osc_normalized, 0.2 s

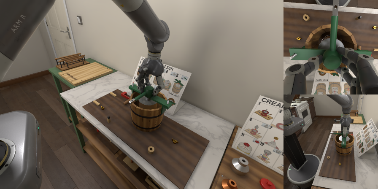R 649 178 239, -2 3 -100, -29 96 3, 49, tips 0 -34 176, 30 25 177, 0 39 179, -30 21 176. Base. Camera 274 -313 627, 46 69 -56, 85 -53 4

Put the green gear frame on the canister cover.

[0.004, -0.001, -0.011, 0.000, 0.000, 0.000, 0.55, 0.000, -0.028, 0.009, 0.000, 0.000, 0.000, 0.000, 0.039, 0.013, 0.000, 0.000, 0.000, 0.000, 0.000, 0.000]
